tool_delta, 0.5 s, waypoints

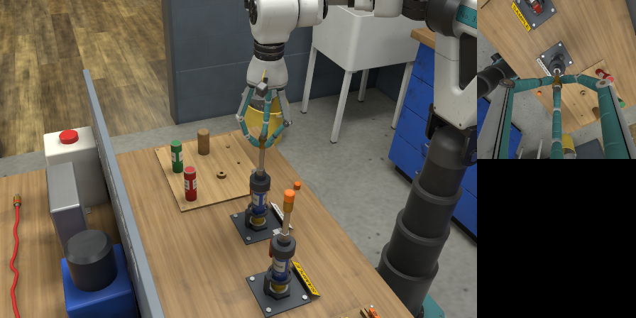R 68 551 808, 1 100 0, -76 0 65, 11, tips 0 -11 198, 11 7 198, -10 7 198. Base. Camera 804, 1 60 80, 100 -2 0

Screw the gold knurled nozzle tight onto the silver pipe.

R499500499500501539503t500499500i501500500m498501500
